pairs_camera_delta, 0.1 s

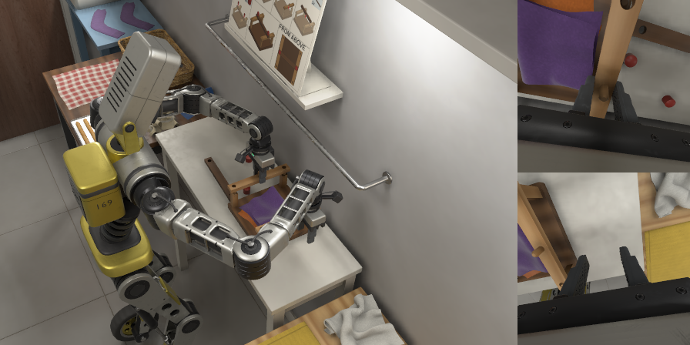R 138 176 1709, -1 71 70, 47 63 -62, 46. L 3 13 1939, -1 71 70, -48 -62 62, 27. Base. Camera 1485, 1 -71 -70

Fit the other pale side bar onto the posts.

R: position x=+0 y=+0 z=+0 | L: position x=+0 y=+4 z=+4 grip=-27 | base forward=+0 left=+0 turn_left=+0.0
